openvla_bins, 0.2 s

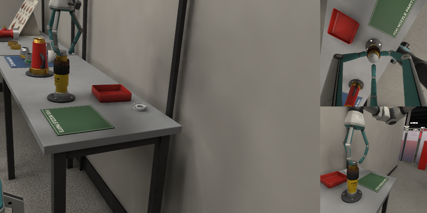R -359 -202 1194, -10 94 33, -90 5 -43, 46, tips 0 -30 199, 25 14 199, -26 15 199. Base. Camera 1189, 10 -94 -33

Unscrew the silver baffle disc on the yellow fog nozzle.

128 128 128 119 208 157 65 128 130 128 126 127 128 129 127 128 128 128 128
